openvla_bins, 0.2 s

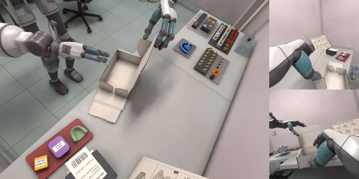R -158 -160 723, 75 7 66, 61 33 -72, 62, tips 22 16 153, 30 100 155, 6 97 154. L 73 -206 644, -47 81 36, -39 -55 73, 86, tips 21 -5 153, 30 -112 155, 6 -111 154. Base. Camera 1498, 18 -50 -85

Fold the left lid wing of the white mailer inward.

114 145 123 93 127 126 113 128 130 128 128 127 128 128 126 128 111 137 130 127 157 130 195 128 128 128 128 128 128 128 128 128 128 128 128
